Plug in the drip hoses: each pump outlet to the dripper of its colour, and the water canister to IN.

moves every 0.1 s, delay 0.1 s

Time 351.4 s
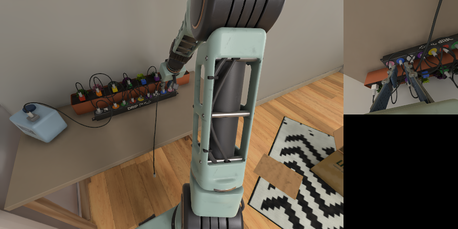C546 R493614412478585547409499459024e518509304

R509461483
R508461483
R507465485
R505471488
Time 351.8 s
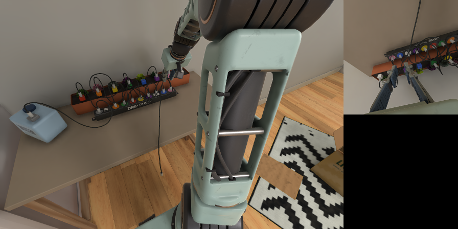C546 R496599406478585547409499459024e518505293

R504481492
hold
hold
hold
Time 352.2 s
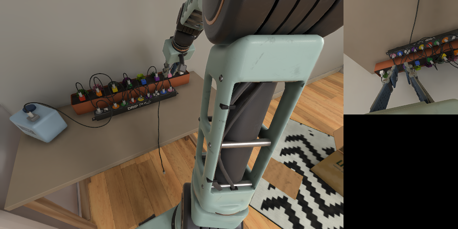C546 R498592403478585547409499459024e518504287

hold
hold
hold
hold
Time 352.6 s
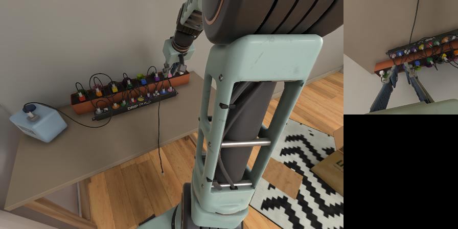C546 R497592403478585547409499459024e518504287

R500499500
hold
hold
hold
